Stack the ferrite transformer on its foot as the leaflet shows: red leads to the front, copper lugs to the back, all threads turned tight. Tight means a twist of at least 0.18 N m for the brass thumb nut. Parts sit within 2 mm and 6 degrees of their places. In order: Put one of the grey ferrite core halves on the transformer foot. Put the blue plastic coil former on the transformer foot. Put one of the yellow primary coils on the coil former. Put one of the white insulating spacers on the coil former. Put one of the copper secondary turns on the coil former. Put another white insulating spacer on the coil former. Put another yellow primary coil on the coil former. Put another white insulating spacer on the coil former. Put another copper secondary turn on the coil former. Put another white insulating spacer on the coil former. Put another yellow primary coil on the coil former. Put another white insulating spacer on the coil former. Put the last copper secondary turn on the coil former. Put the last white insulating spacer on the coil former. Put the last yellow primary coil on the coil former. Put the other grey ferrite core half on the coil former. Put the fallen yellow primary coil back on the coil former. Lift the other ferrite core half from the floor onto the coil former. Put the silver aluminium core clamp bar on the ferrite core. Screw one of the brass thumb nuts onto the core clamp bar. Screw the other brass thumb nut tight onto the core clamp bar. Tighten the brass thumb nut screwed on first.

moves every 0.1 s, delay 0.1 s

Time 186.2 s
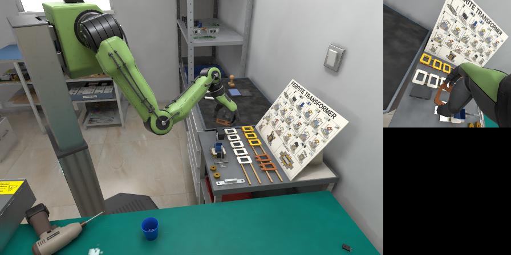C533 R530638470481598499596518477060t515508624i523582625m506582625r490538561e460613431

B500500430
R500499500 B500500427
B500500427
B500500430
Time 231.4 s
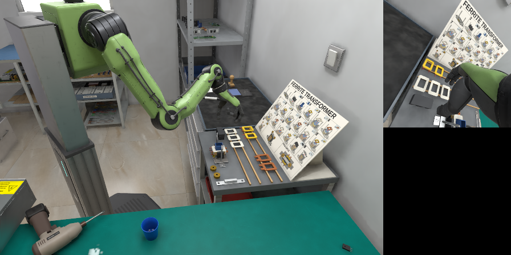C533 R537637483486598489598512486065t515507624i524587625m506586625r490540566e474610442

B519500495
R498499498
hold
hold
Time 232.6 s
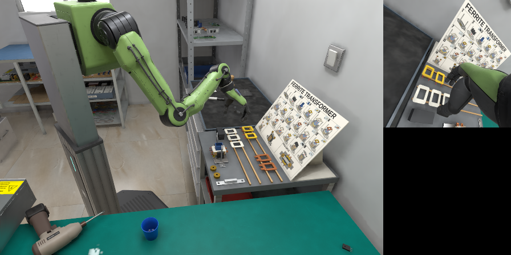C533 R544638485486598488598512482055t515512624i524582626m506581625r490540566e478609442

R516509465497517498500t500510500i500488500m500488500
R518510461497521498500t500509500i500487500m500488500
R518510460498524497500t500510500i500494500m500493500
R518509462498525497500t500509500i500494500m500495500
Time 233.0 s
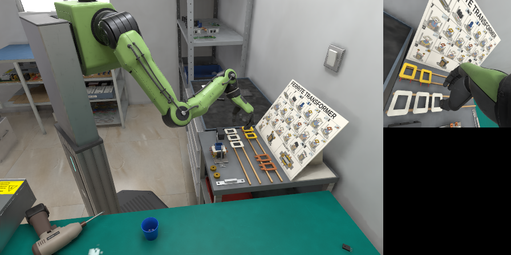C533 R551642470485598488589509456026t515524624i524566626m506566625r490540566e482605437

R517509463498525496500t500503499i500496499m500497499
R516508464499524496500t501510497i499491498m500492498r500501498
R515508465499524496500t500503499i500498499m500498499r500501500
R515508465499525495500t501511498i499496499m500496499r500500498
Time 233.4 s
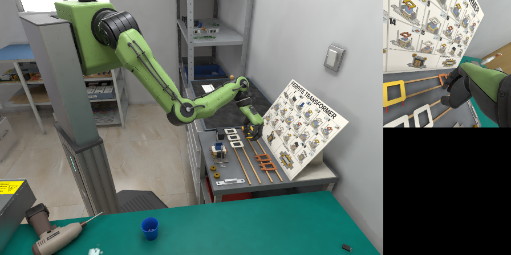C533 R558647455486599492567503426010t515534623i523559624m506559624r490541565e487601435

R515508465499525495500t500497501i500502501m500502501r500499501
R516509463499524495500t500504499i499498500m500497500r500500499
R516509461499523494500t499494502i501504501m500503501r500500502
R516509462500521494500r500500501
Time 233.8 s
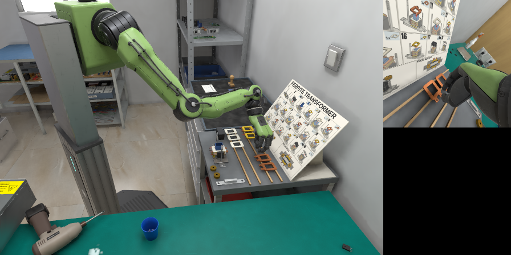C533 R566651439491599495536499407006t515537623i523558625m506558624r490540565e493596437

R515508465500518495500
R511505473500512497500i500501500
R506503484500506498500
R503502492
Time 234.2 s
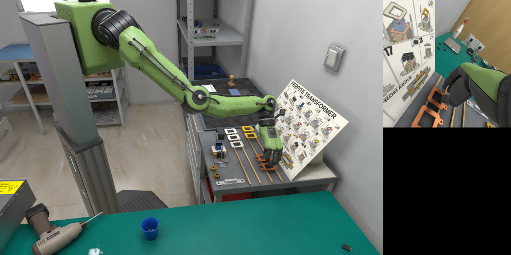C533 R572654426496600498513498401014t515532624i524562625m506562625r490540566e498591439

R501501496500501499500
hold
R500499499
hold
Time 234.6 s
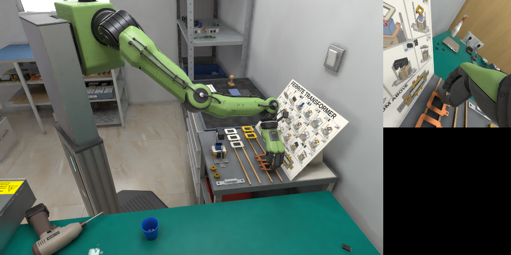C533 R572655425497600498512498401014t515532624i524562625m506562625r490540566e499591439

hold
R499507501500500497500
R499515502501499494500
R498517502501499494500
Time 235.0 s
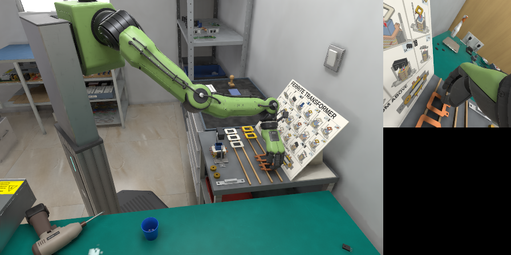C533 R572657425500600498512498401014t515532624i524562625m506562625r490540566e497592438

R498514501501500494500
R499509500
hold
hold
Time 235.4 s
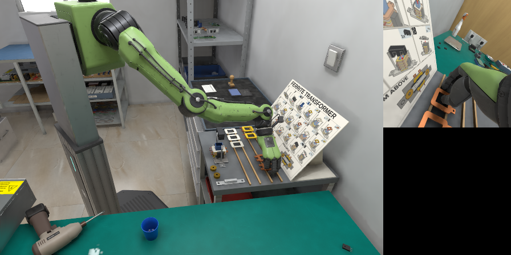C533 R572662425506600499512498401014t515532624i524562625m506562625r490540566e495594437

hold
Rt500506500i500496500m500496500
hold
Rt500506500i500495500m500495500
Rt500502500i500495500m500495500
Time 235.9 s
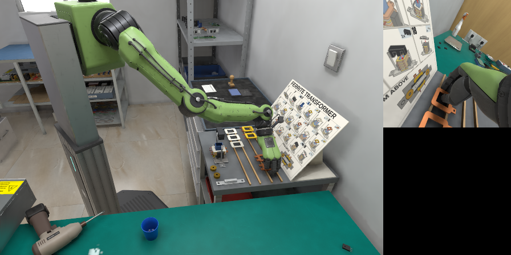C533 R572662425506600499512498401007t515536625i524559625m506559625r490540566e495594437

Rt501503499i500499500m500499500
Rt501509497i499498499m500497498r500500499
Rt502515495i499496498m499496497r500500497
Rt501516494i498494497m499494496
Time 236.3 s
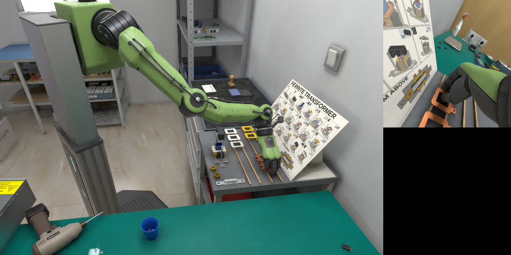C533 R572662425506600499512498401006t515537625i524558626m507558625r490540565e495594437

Ri499493497m499493497r500500497
Rt501514495r500500497
hold
Rr500500497
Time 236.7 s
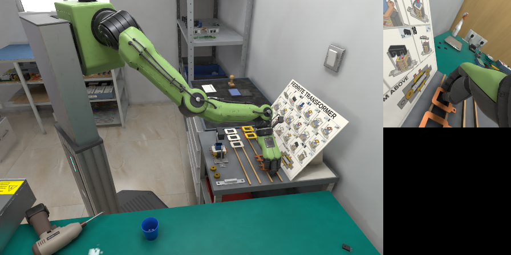C533 R572662425506600499512498401004t515539624i524558625m506558625r490540561e495594437

hold
Ri498493498r500498501
Rr500499501
Rr500499502
Rr500499501
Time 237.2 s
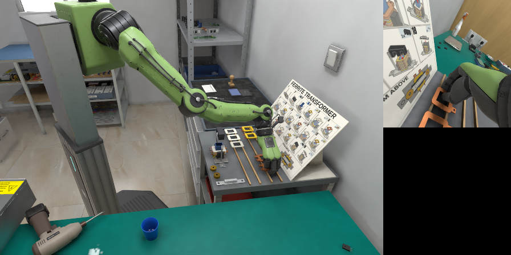C533 R572662425506600499512498401004t515538624i523558625m506558625r490539560e495594437

hold
Rr500499501
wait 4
R499493501499499499500
R498487501497498498500
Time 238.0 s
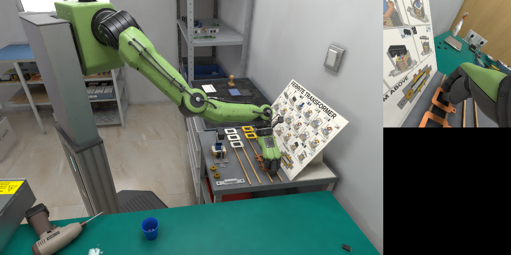C533 R572661425507600498513497401004t515538624i523558625m506558625r490538562e494595436

R494487501496495497500
R490491502496492496500
R485493504496488495500
R481495504496484495500
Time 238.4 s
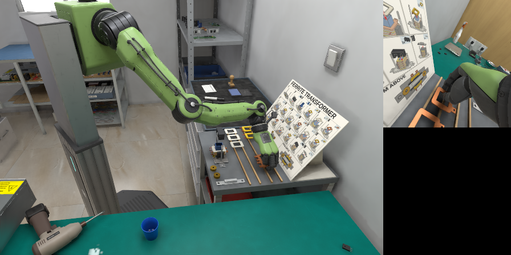C533 R568656426513599493524490403004t515538624i523558625m506558625r490538562e487597427

R480497504496480496500
R480498504496477497500
R481500505496475499500
R482501505496475501500
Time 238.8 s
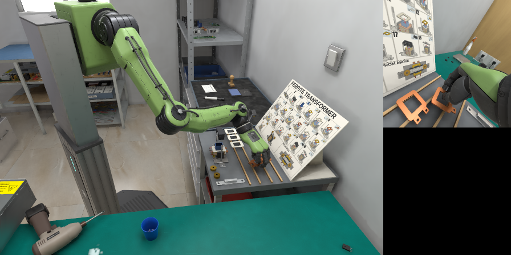C533 R561655427520598492550483415004t515538624i523558625m506558625r490538562e478596414

R483501505496475502500
R484501505496476502500
R483500505496476503500
R483500505496476503500
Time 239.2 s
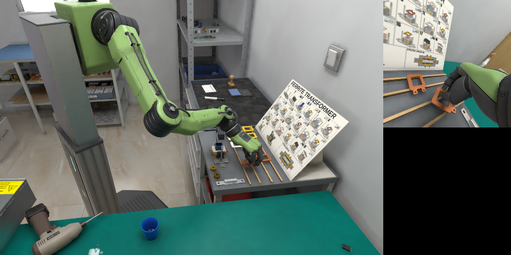C533 R552655429520598493580479444004t515538624i523558625m506557625r490538562e472586398

R482501504497478504500
R482502504498481504500
R484501504499485504500
R487501503500489503500
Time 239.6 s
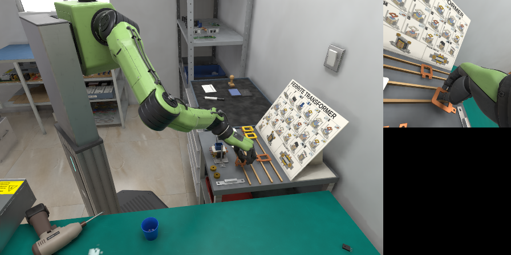C533 R545655431517598495594482470004t515538624i523558625m506557625r490538562e472574391

R492501502500494502500
hold
hold
hold
B500500503
